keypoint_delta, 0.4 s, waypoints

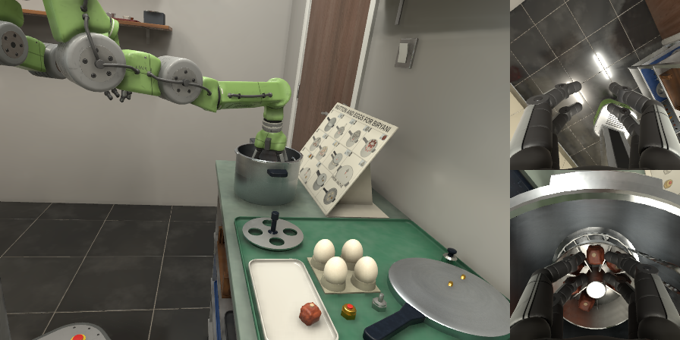R 77 353 985, 4 99 14, 97 0 -26, 27, tips 18 -21 147, 18 22 147, -18 21 147, -18 -20 147. L -518 216 1345, 8 98 19, 91 0 -41, 40, tips 18 28 147, 18 -28 146, -18 -28 146, -18 28 146. Base. Camera 409, 3 33 94, 99 -10 0

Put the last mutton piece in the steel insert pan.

R501399485499500506505500497t500499500i500501500m500501499r500497500 L500500500504500498496500502t500500500i500500500m500500500r500500500 B500500500
